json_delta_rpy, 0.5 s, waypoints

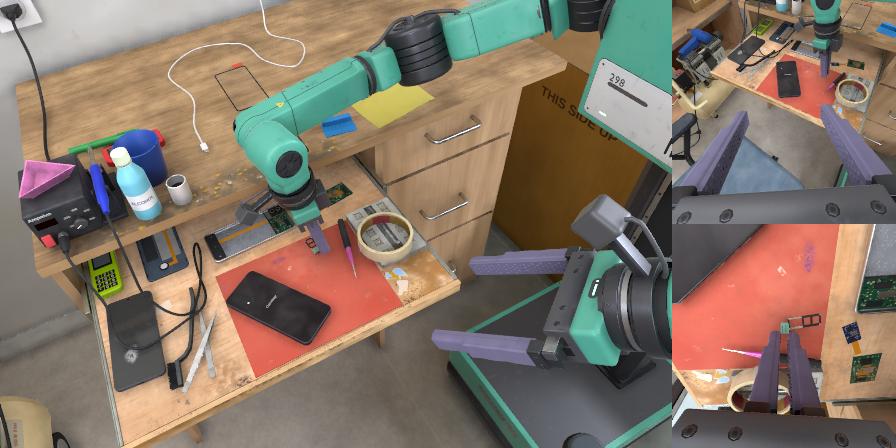R 513 -239 31, -20 -1 -98, -13 -99 4, 8. L 490 88 274, 40 -70 -59, -85 -52 5, 80. Camera 690 277 686, -25 -62 -75, -89 45 -8

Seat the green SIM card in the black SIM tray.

{"right": {"position": {"x": -8.9, "y": -33.0, "z": -7.5}, "rotation": {"roll": 2.7, "pitch": 1.7, "yaw": 13.2}, "grip": 0.07}, "left": {"position": {"x": 0.2, "y": 0.7, "z": -0.2}}}
